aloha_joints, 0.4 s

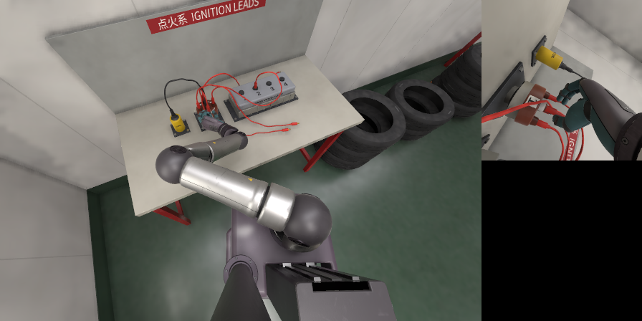R joints -66 89 -49 102 9 -83 -32, 596 300 133, 98 16 -15, -15 99 6, 29, tips 15 25 124, 24 69 125, 7 69 126, -10 41 61, -21 39 56. Torso joints 825. Base. Camera 4 155 839, 43 -1 -90, -2 -100 0
[-1.152, 1.550, -0.860, 1.778, 0.149, -1.450, -0.553, 0.30, 0.015, 0.025, 0.124, 0.024, 0.069, 0.125, 0.007, 0.069, 0.126, -0.010, 0.041, 0.061, -0.021, 0.039, 0.056, 0.825, 0.000, 0.000, 0.000]

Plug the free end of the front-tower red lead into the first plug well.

[-1.331, 1.297, -0.991, 2.101, -0.133, -1.391, -0.409, 0.30, 0.014, 0.025, 0.125, 0.024, 0.069, 0.125, 0.006, 0.069, 0.126, -0.010, 0.041, 0.065, -0.021, 0.039, 0.060, 0.823, 0.000, 0.000, 0.000]
